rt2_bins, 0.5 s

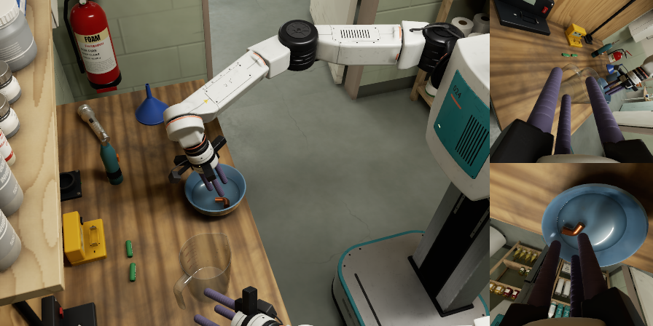R 709 -149 81, -27 13 -95, 85 -42 -30, 34. L 816 225 187, 53 -73 -43, -16 -59 79, 46. Camera 861 642 1117, -18 -63 -76, -96 28 0

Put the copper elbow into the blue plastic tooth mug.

0 127 127 129 128 128 128 181 128 127 129 128 128 128 155
